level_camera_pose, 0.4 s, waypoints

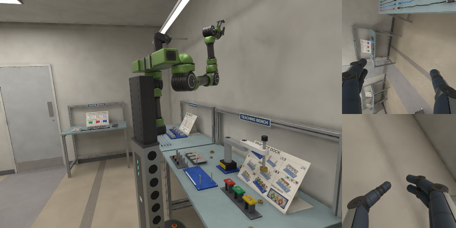R 450 -461 1530, 55 -62 56, -39 -78 -49, 32, tips 0 -25 145, 12 23 146, -12 23 146. L -337 389 1833, -38 58 72, 27 82 -51, 126, tips 0 75 145, 12 -74 147, -12 -74 147. Base. Camera 1522, -1 16 99, 100 6 0
R612385632555438556461422451032t500500500i500500500m500500500 L416597708462558572527582449126t500500500i500500500m500500500 B500500500

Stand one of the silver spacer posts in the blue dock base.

R611384632555437556461422451032 L415597708462558572527582449126
